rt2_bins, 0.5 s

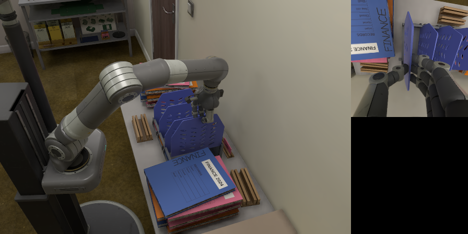R 595 190 316, -6 13 -99, -26 95 14, 0, tips 0 -13 175, 30 9 178, 0 9 178, -30 9 178. Base. Camera 413 -758 1181, 5 74 -67, 100 -5 1

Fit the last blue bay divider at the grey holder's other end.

0 127 128 94 130 126 128 255 128 128 128 128 128 128 128 128 128 128 128 128 128 128 128
